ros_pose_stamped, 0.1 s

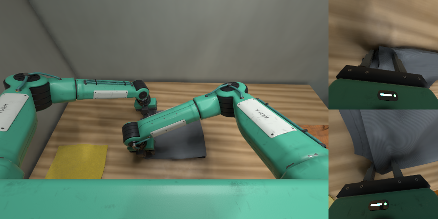R 363 81 818, 0 -18 -98, -1 -98 18, 45. L 583 82 818, 0 -16 -99, 0 -99 16, 57. Base. Head 0 54. Camera 128 3 1509, 58 0 -81, 0 -100 0
right_pose: {position: {x: 0.3631, y: 0.0812, z: 0.8178}, orientation: {x: 0.996, y: -0.005, z: 0.002, w: 0.092}}
right_gripper: {position: 0.0450}
left_pose: {position: {x: 0.5832, y: 0.0816, z: 0.8181}, orientation: {x: 0.997, y: -0.002, z: -0.002, w: 0.078}}
left_gripper: {position: 0.0569}
base: {forward: 0.0000, left: 0.0000, turn_left: 0.000}
head: {pan: 0.000, tilt: 0.949}

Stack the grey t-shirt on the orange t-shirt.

right_pose: {position: {x: 0.3636, y: 0.0766, z: 0.8153}, orientation: {x: 0.994, y: -0.005, z: 0.002, w: 0.105}}
right_gripper: {position: 0.0419}
left_pose: {position: {x: 0.5832, y: 0.0770, z: 0.8161}, orientation: {x: 0.996, y: -0.002, z: -0.003, w: 0.091}}
left_gripper: {position: 0.0527}
